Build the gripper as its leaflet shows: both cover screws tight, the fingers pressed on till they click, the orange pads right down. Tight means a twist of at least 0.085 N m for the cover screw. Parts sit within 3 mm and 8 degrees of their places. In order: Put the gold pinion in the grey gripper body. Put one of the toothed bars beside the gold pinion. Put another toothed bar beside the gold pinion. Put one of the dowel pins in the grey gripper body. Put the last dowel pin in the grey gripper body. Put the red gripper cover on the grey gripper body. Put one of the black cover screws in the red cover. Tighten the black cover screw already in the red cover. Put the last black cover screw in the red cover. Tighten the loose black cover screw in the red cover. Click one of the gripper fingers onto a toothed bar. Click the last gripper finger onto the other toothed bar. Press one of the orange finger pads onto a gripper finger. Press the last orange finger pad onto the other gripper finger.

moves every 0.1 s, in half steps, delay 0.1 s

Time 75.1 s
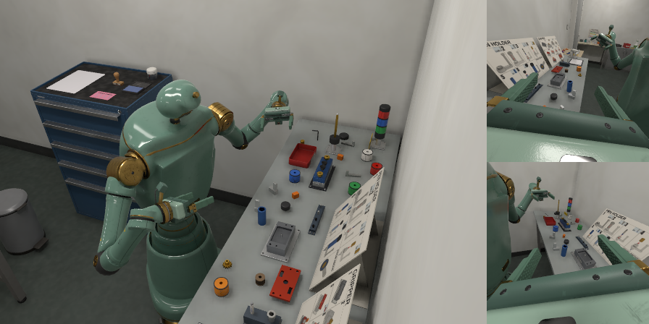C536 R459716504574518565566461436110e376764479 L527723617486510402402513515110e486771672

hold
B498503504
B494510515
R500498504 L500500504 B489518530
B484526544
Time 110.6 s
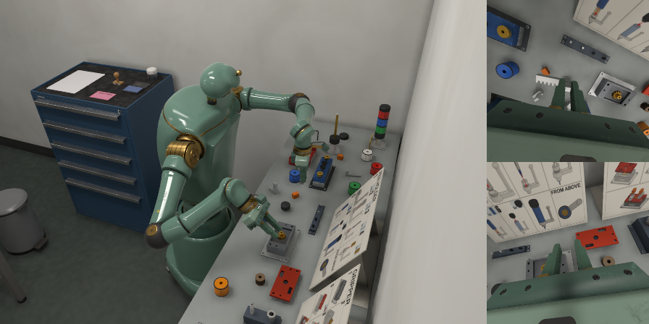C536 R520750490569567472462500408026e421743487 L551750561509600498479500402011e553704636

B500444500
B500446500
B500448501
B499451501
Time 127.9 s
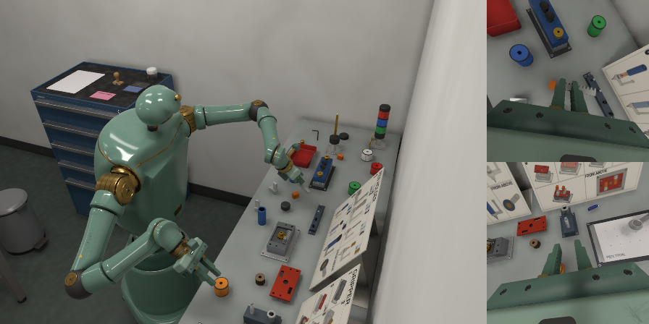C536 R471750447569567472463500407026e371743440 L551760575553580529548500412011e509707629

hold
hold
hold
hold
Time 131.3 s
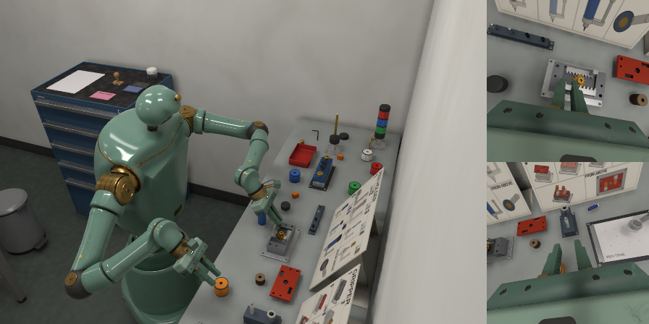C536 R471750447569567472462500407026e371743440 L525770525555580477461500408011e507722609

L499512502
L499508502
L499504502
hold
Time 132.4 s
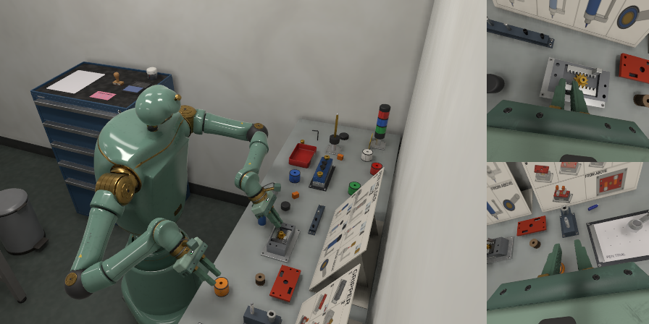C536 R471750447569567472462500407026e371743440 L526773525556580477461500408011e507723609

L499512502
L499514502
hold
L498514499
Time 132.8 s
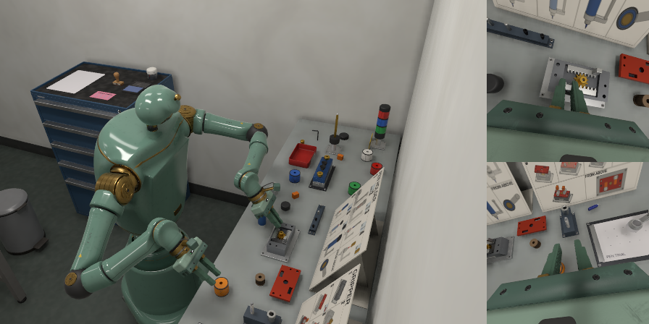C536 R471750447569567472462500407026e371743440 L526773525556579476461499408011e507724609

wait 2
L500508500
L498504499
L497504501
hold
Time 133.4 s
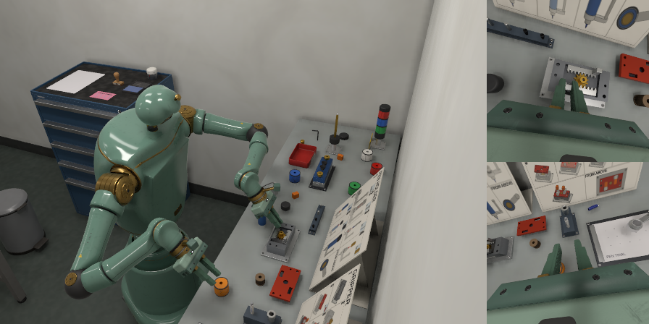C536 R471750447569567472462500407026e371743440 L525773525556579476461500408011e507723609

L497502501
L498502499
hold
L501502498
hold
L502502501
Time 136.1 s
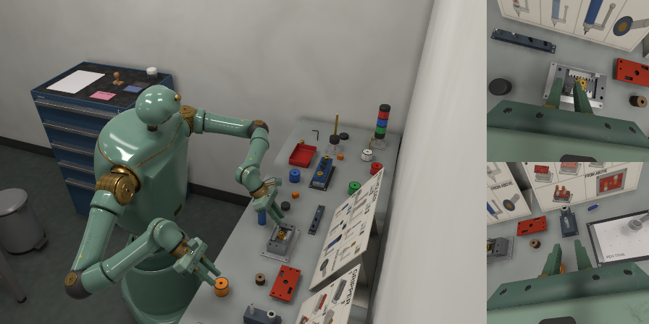C536 R471750447569567472462500407026e371743440 L528766527556579476461500408022e508720610

L577488559497500493508
L583494563495500492500
L585496564495502492500
L585498564498502492500
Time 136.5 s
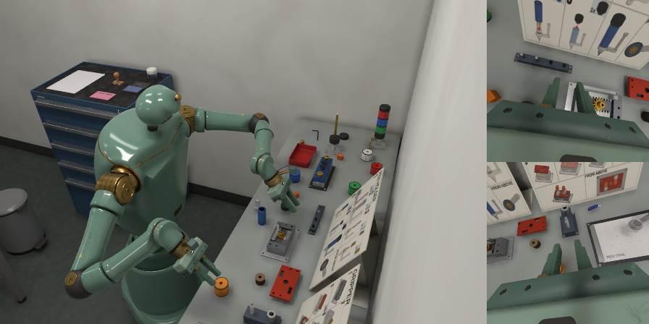C536 R471750447569567472463500407026e371743440 L546763540560576474461500408030e508720627

L587498565498500492500
L587498565495500492500
L580506561495500492500
L569524552497500493500
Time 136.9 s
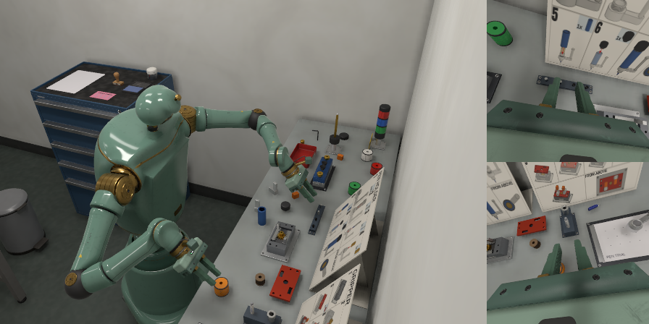C536 R471750447569567472463500407026e371743440 L564764554563573473460500408030e507721637

L550540538499500494500
L525546520
L507536507
L500518500
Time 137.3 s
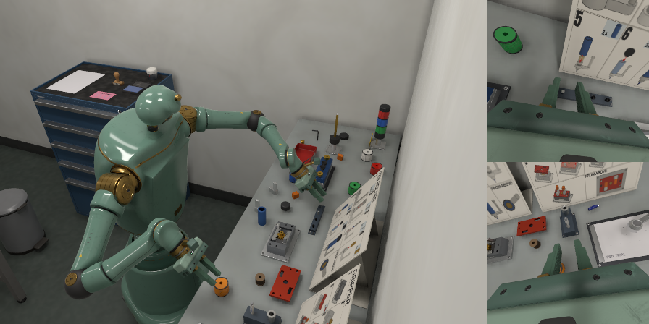C536 R471750447569567472462500407026e371743440 L571772559565571472460500408030e506726640

L498506499
L498502499498500499500
hold
hold
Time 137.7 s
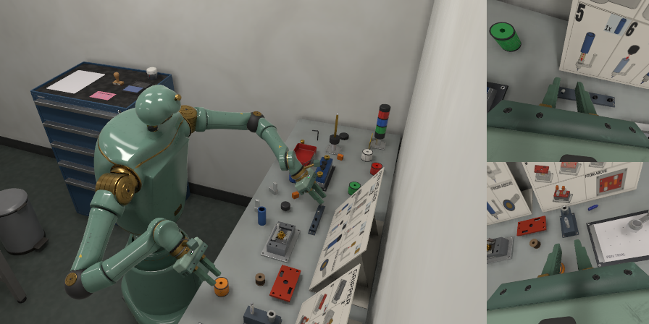C536 R471750447569567472462500407026e371743440 L571774559565571472460500408030e505726640

hold
L498508503
L499518506500500500492
L499524506
L500526504
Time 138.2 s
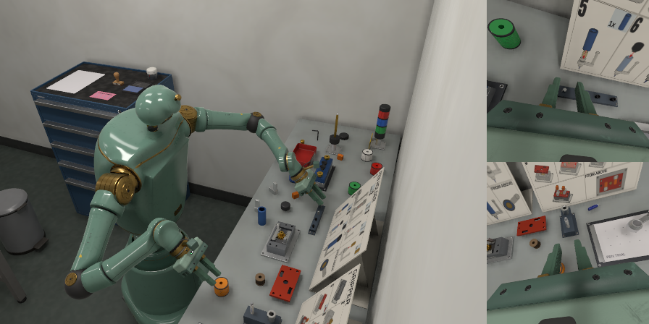C536 R471750447569567472462500407026e371743440 L571777560565571472460500408022e505728640

L499526502
L499522502
L499516502
L499512502
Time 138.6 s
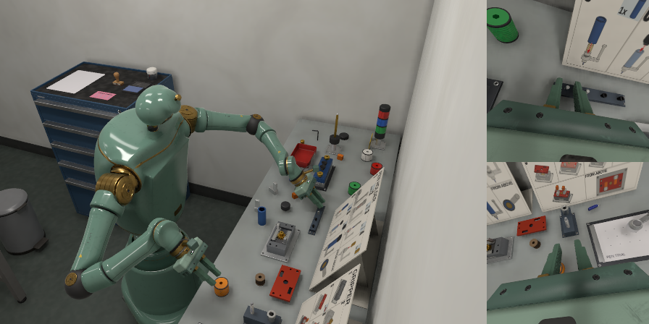C536 R471750447569567472462500407026e371743440 L571782560565571471460500408022e504730640

hold
L500500500
L500498500
hold
L500498500500500500478
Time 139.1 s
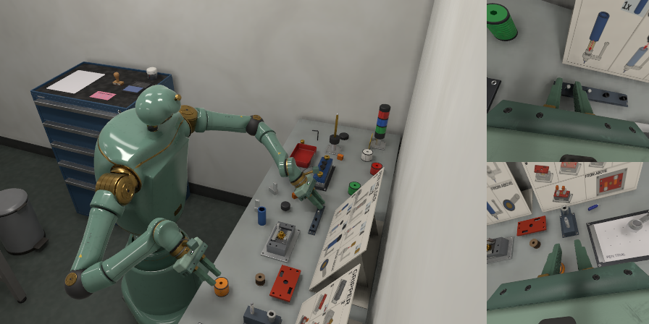C536 R471750447569567472462500407026e371743440 L571783560565571471460500408022e504731640

hold
hold
L499500502
hold
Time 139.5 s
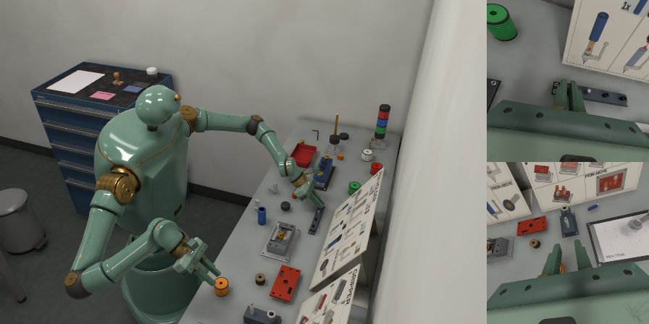C536 R471750447569567472462500407026e371743440 L571782560565571471460500408006e504731640

L499494502
L499488502
L499476502
L499470502e505478503
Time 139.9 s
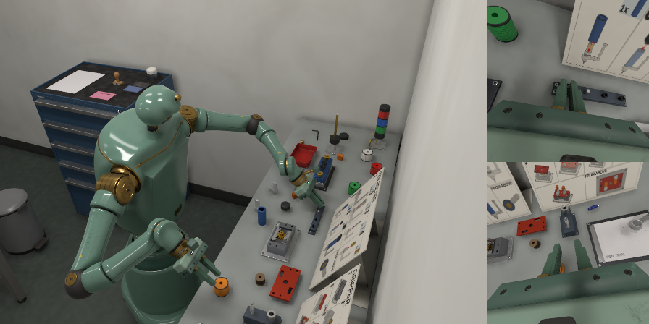C536 R471750447569567472462500407026e371743440 L571781560565571471460500408006e505730640

L500468500
L498474499
L498484499
hold
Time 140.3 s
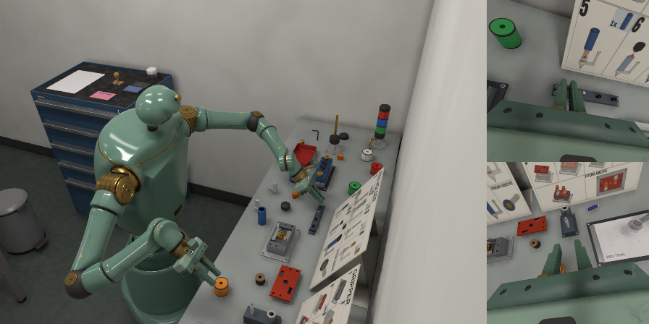C536 R471750447569567472462500407026e371743440 L571775560565571472460500408006e505726641

hold
hold
L498478499
L493456496
L476436485
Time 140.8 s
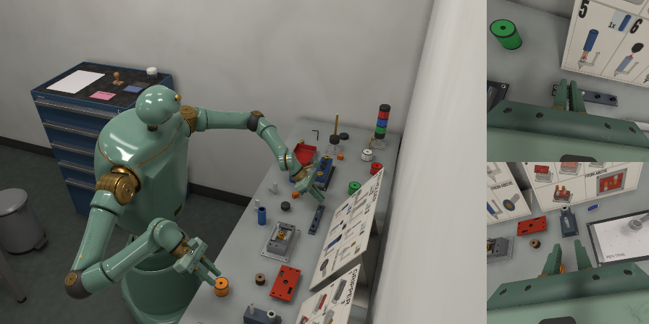C536 R471750447569567472462500407026e371743440 L571772560565571471460500408006e506724641

L459432475
L440450461
L425472447502498501500
L416488441
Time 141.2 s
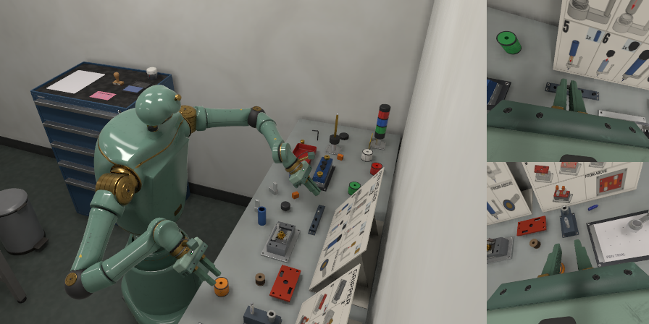C536 R471750447569567472462500407026e371743440 L561761553565570472460500408006e507720638

L416498441
L415500440
L413502442
L417508444502500501500
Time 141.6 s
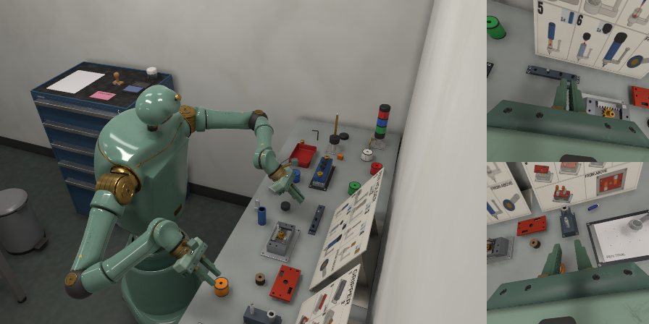C536 R471750447569567472462500407026e371743440 L544760541566570472461500408006e508720627

L425514449
L448522463
L470528479
L488520493
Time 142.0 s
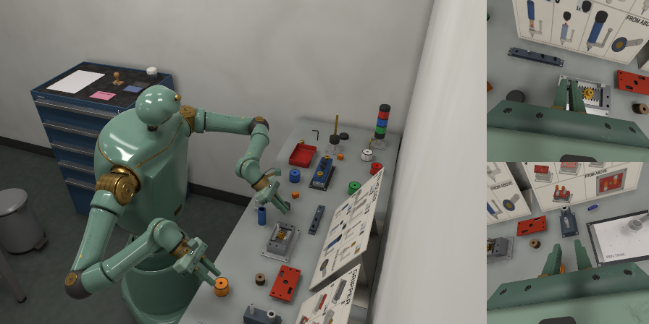C536 R471750447569567472462500407026e371743440 L530763531566570473461501408006e508723617

L496510500
hold
hold
hold
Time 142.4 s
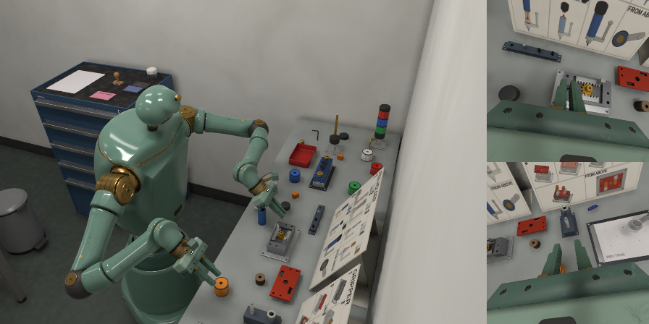C536 R471750447569567472462500407026e371743440 L529766531565570472461500408006e508724617

L508500498500498500500
L516502493
L525506490
L529508487
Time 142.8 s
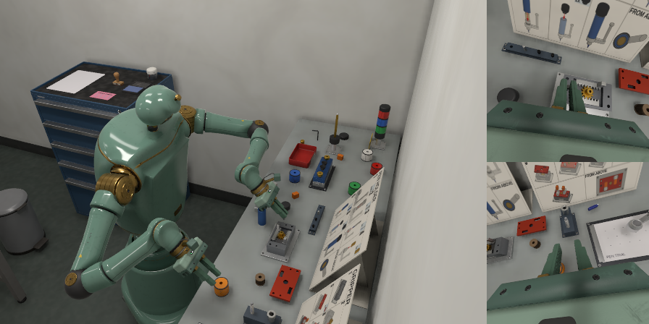C536 R471750447569567472462500407026e371743440 L533767530566571473462501408006e508724616

L532508487
L529510487
L520512491
L509514496
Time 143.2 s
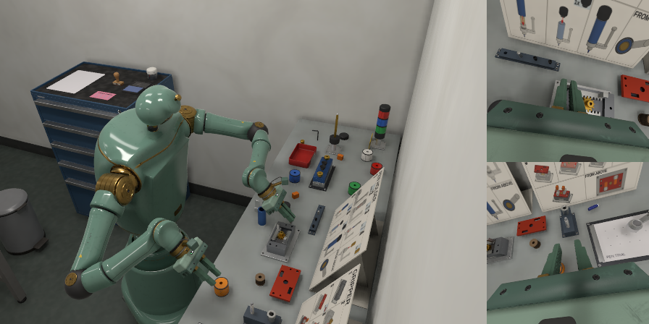C536 R471750447569567472462500407026e371743440 L538769527565571473462501408006e507725614

L503516499
L500516500
L500512500
L499510502
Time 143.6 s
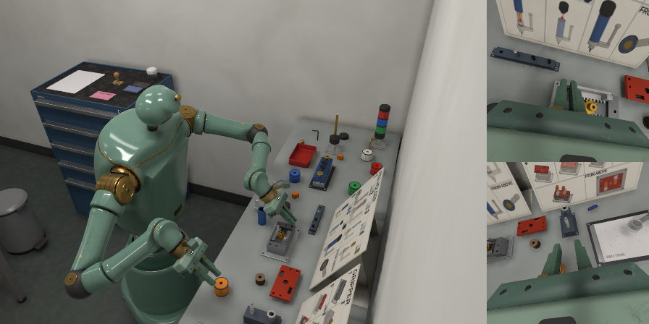C536 R471750447569567472462500407026e371743440 L539772527566570473462501408006e507727613

L499510502
hold
L499512502501500503500
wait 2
L499502502
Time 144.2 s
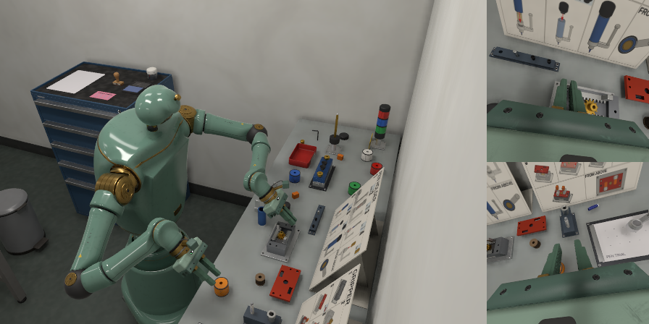C536 R471750447569567472462500407026e371743440 L539772527566569472461500408006e507727614

L497496501
L497494501
hold
L499498502
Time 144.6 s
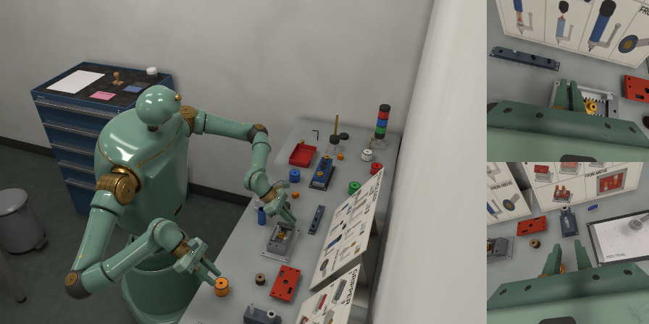C536 R471750447569567472462500407026e371743440 L539772527565571473461500408006e507727614

L499502502
L499506502
L499506502
L500506500
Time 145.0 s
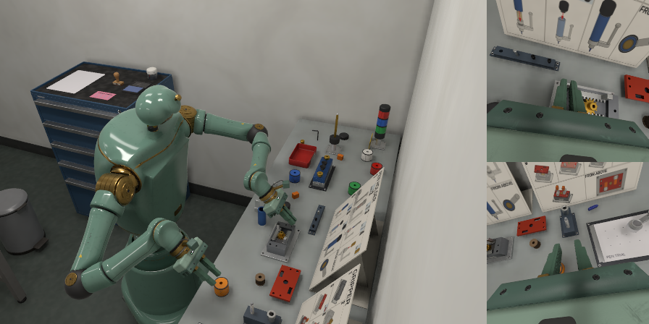C536 R471750447569567472462500407026e371743440 L539772527565570473461500408006e507727614

L500506500
hold
hold
L500500500
L500494500
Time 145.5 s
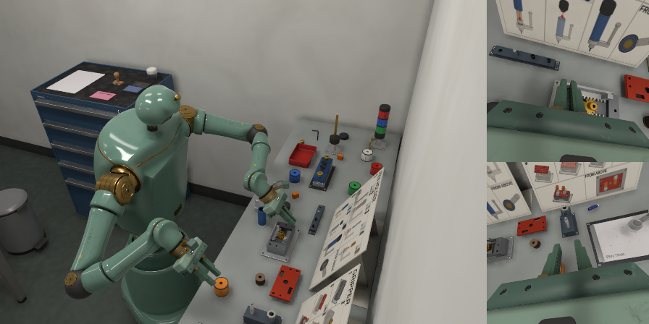C536 R471750447569567472462500407026e371743440 L539772527566570473461500408006e507727614

L503492499
L504494500
hold
L500502500
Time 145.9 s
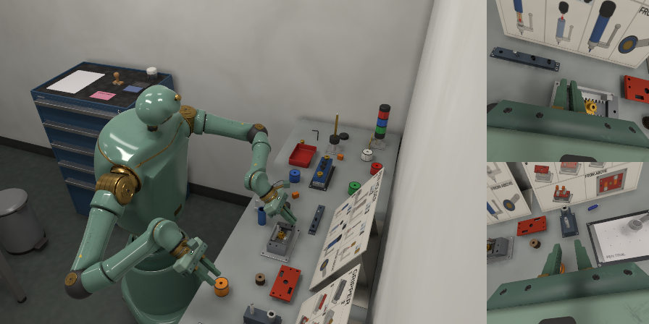C536 R471750447569567472462500407026e371743440 L540772527565571473462500408006e507727614

L498506499
L497506501
L497508501
hold
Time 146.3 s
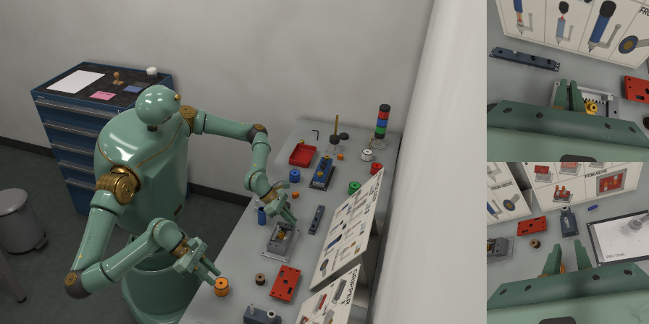C536 R471750447569567472462500407026e371743440 L540772527566570473462500408006e507727614

L499510502
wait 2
L500504500
L500496500
L497486501
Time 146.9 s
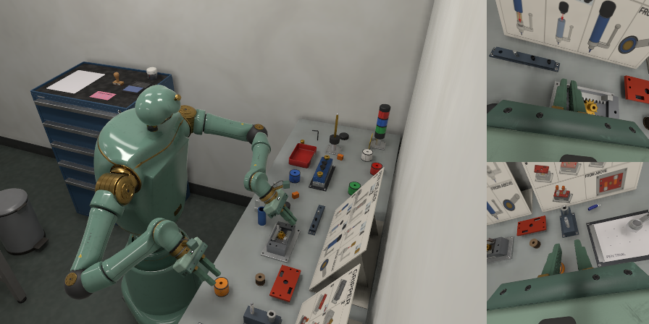C536 R471750447569567472462500407026e371743440 L540772527566570473462500408006e507727614

L497474501
L496472502
L493474503
L483482508
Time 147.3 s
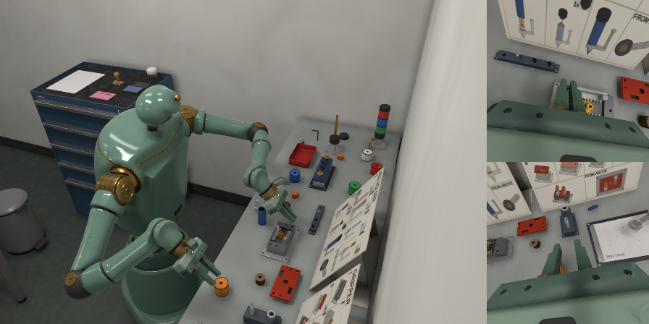C536 R471750447569567472462500407026e371743440 L539767527565571473462500408006e507724614

L474488512
L466494514
L466498514
L471500513
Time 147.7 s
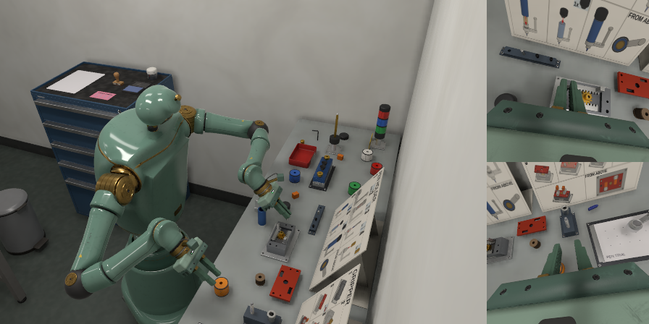C536 R471750447569567472462500407026e371743440 L532765530566570473461500408006e508724616

L480500509
L488500504
L493500503
hold
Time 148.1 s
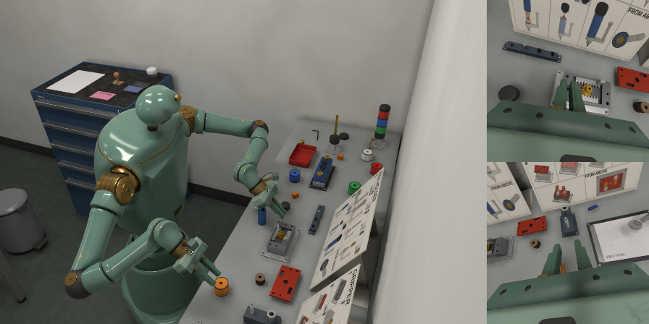C536 R471750447569567472462500407026e371743440 L529766531566570473462500408006e508724617

hold
L500500500
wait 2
L507500497
L516502493
L525506490
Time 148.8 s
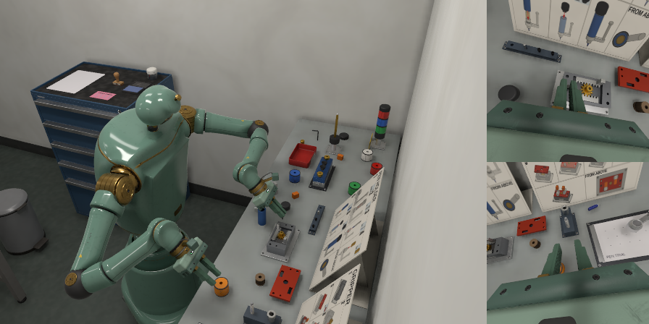C536 R471750447569567472462500407026e371743440 L531766530565571473462500408006e508724616

L529508487
L532508487
L529508487
L520512491
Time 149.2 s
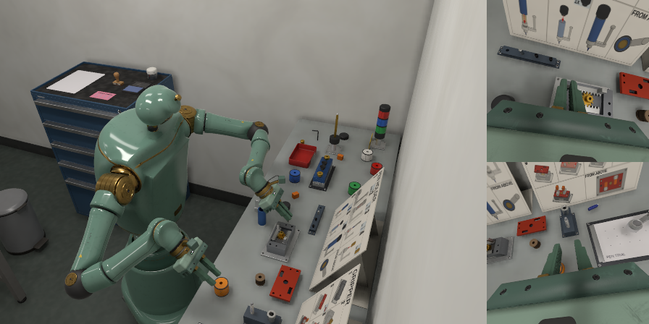C536 R471750447569567472462500407026e371743440 L537768528565571473462500408006e507725614

L510516495
L503516499
L500514500
L499512502
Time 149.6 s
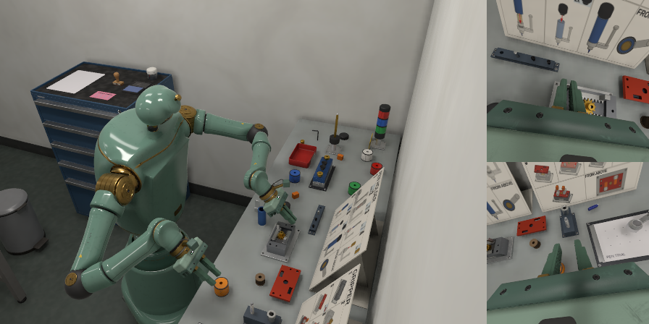C536 R471750447569567472462500407026e371743440 L539771527565571473461500408006e507727613

L499510502
L499510502
L499512502
hold
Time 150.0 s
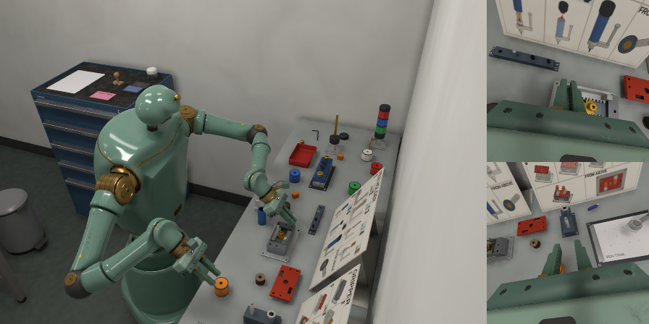C536 R471750447569567472462500407026e371743440 L539772527566570472461500408006e507728614

hold
L499504502
L499496502
hold
L501496503
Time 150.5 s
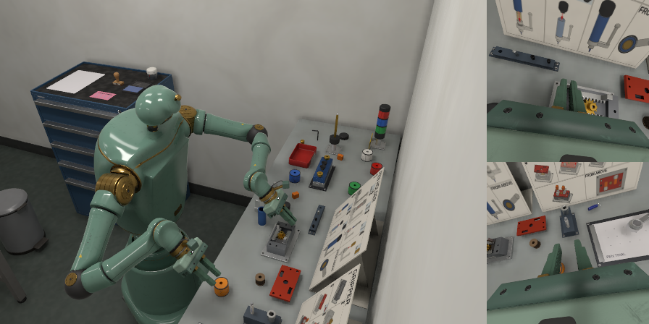C536 R471750447569567472462500407026e371743440 L539772527566570473461500408006e507727614

Le502492501
L500502500
L500506500
L499506502
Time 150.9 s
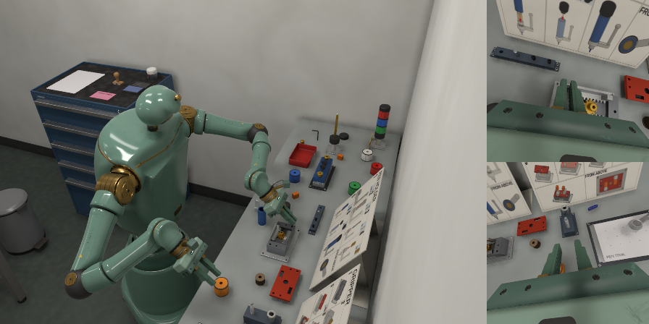C536 R471750447569567472462500407026e371743440 L539772527565571473462500408006e507726614

L499508502
hold
hold
L499502502
L499496502
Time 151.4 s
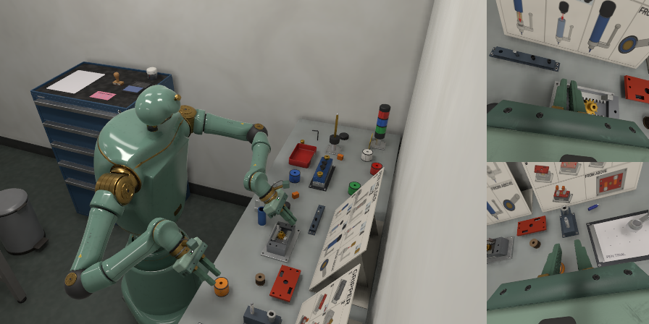C536 R471750447569567472462500407026e371743440 L539772527566570472462500408006e507727614

L498494499
L498496496
hold
L498502499
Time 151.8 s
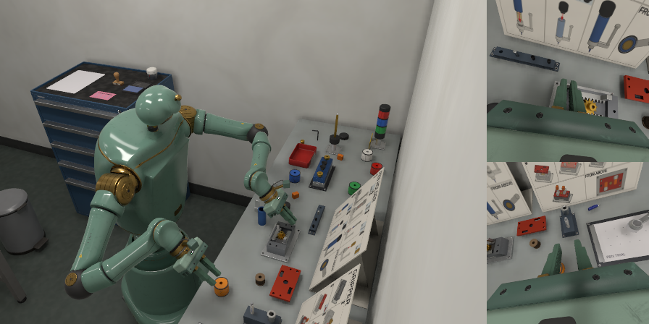C536 R471750447569567472462500407026e371743440 L539772527565571473462500408006e507726613

L499506502
L499506502
L499508502
hold
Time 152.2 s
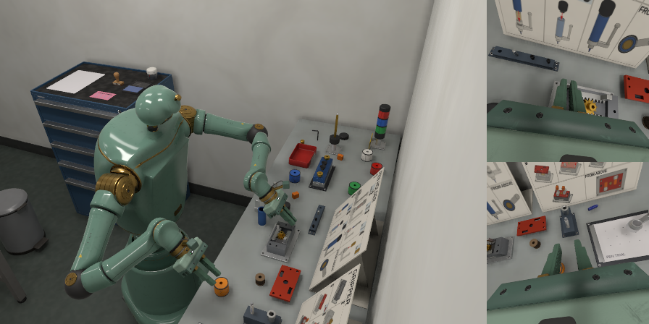C536 R471750447569567472462500407026e371743440 L539772526566570473461500408006e507727613

hold
L500502500
L500496500
L501494503
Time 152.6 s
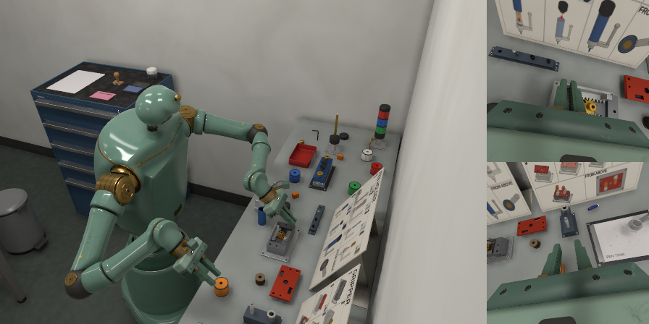C536 R471750447569567472462500407026e371743440 L539772526566570473462500408006e507727613

L502496504
hold
L500502500
L500504500
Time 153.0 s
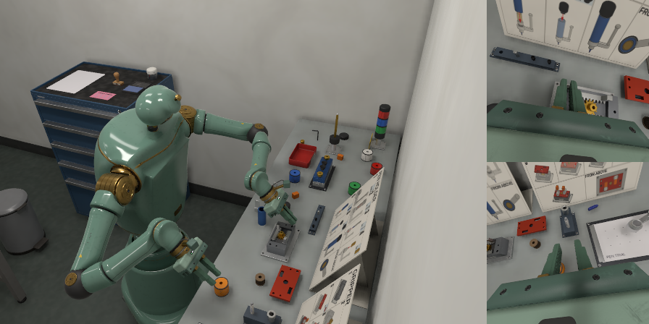C536 R471750447569567472462500407026e371743440 L540772527565571473462500408006e507726614

L499506502
L499506502
L499508502
hold
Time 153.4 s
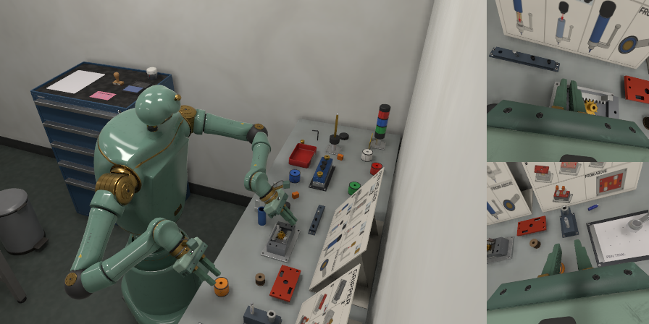C536 R471750447569567472462500407026e371743440 L540772527566570472461500408006e507727614

hold
L499502502
L499496502
L498494499
L498494496
L497500498
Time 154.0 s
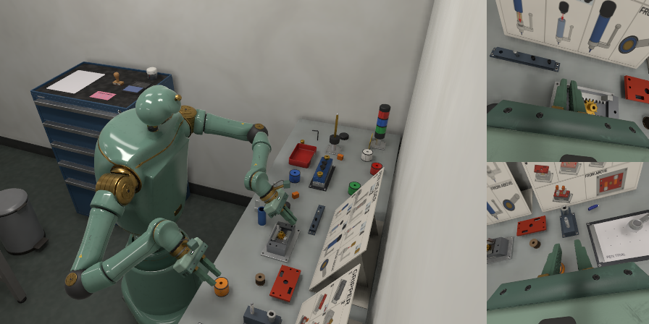C536 R471750447569567472462500407026e371743440 L539772527565571473462500408006e507726613

L498502499
L500506500
L500506500
L497506501
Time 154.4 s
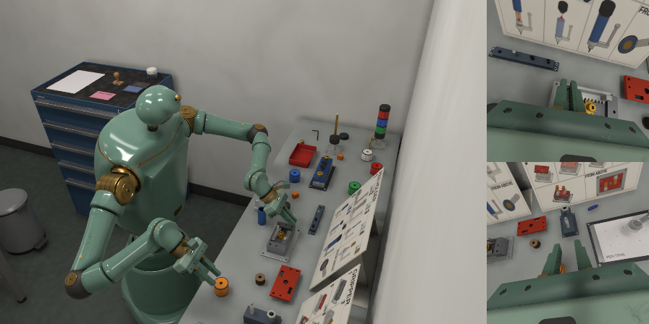C536 R471750447569567472462500407026e371743440 L539772526566570473462500408006e507727613

L499508502
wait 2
L499506502
L497502501
L496502502
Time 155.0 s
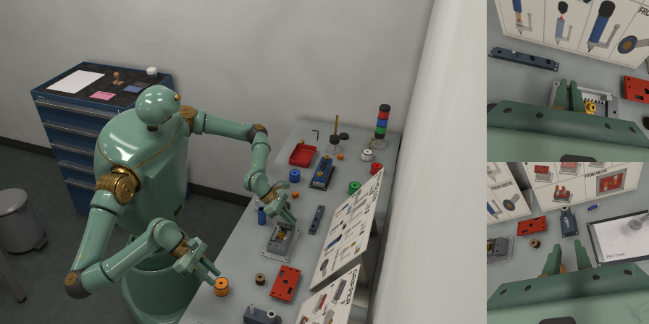C536 R471750447569567472462500407026e371743440 L539772526566570473462500408006e507727613

L494502501
L496502500
L498502496
L500502496
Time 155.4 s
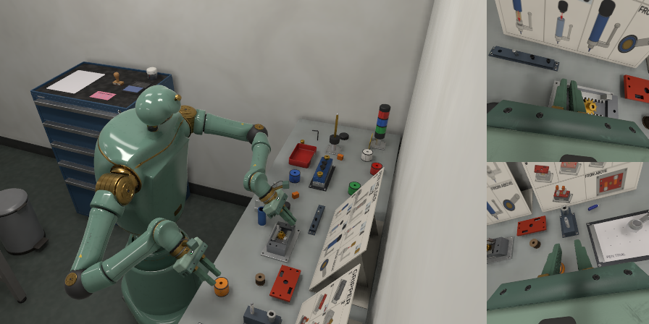C536 R471750447569567472462500407026e371743440 L539772526566570473462500408006e507727613

L502502497
L504502500
L505502503
L503502507
